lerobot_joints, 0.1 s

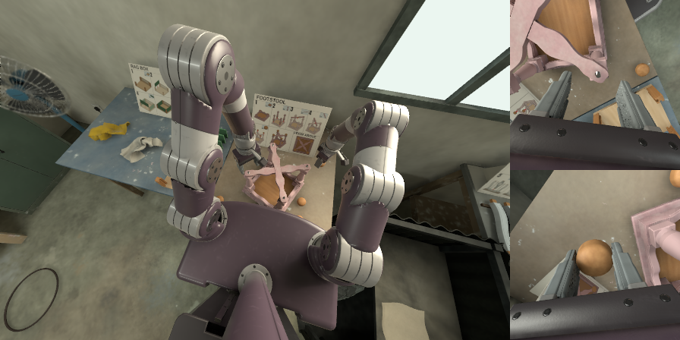R joints 1 59 5 89 0 26 -58, 509 -198 909, 0 0 -100, -83 55 0, 45. L joints -10 27 -5 142 13 18 44, 322 129 1041, -4 -6 -100, -72 69 -1, 62. Torso joints 816. Base. Camera 5 16 1672, 44 12 -89, 26 -97 0
{"right_j1.pos": 1.1, "right_j2.pos": 58.6, "right_j3.pos": 5.5, "right_j4.pos": 89.4, "right_j5.pos": -0.1, "right_j6.pos": 26.1, "right_j7.pos": -57.6, "right_grip.pos": 48, "left_j1.pos": -9.7, "left_j2.pos": 27.1, "left_j3.pos": -5.2, "left_j4.pos": 141.9, "left_j5.pos": 12.7, "left_j6.pos": 18.1, "left_j7.pos": 44.0, "left_grip.pos": 66, "t1.pos": 816.2, "forward.pos": 0.0, "left.pos": 0.0, "turn_left.pos": 0.0}

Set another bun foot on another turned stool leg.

{"right_j1.pos": 1.3, "right_j2.pos": 58.2, "right_j3.pos": 5.7, "right_j4.pos": 90.0, "right_j5.pos": 0.1, "right_j6.pos": 25.6, "right_j7.pos": -57.8, "right_grip.pos": 37, "left_j1.pos": -10.0, "left_j2.pos": 26.7, "left_j3.pos": -5.1, "left_j4.pos": 142.4, "left_j5.pos": 12.6, "left_j6.pos": 17.8, "left_j7.pos": 44.3, "left_grip.pos": 66, "t1.pos": 816.2, "forward.pos": -4.9, "left.pos": -3.8, "turn_left.pos": 0.0}
